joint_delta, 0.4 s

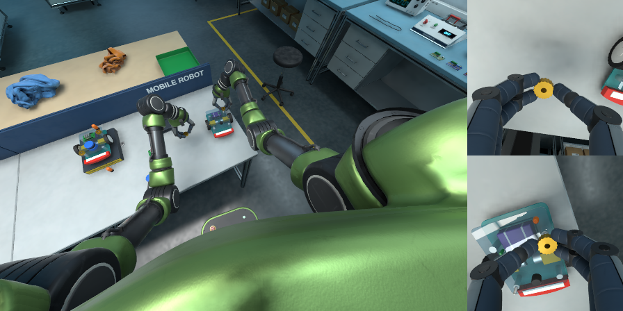R joints 2 42 60 39 -94 104, 714 -171 942, -1 -1 -100, -17 -99 2, 15, tips 0 -16 145, 12 15 146, -12 17 147. L joints -11 24 96 36 -99 127, 589 63 974, -2 1 -100, 24 -97 -1, 16, tips 0 17 145, 12 -15 147, -12 -16 146. Torso joints 649. Base. Camera 94 -20 1633, 41 -14 -90, -33 -94 0

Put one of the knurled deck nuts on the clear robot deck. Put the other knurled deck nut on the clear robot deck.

R500499502500500501485t500510496i500492497m500490496 L381602319492577467485t500491496i500508497m500508497 B500500500
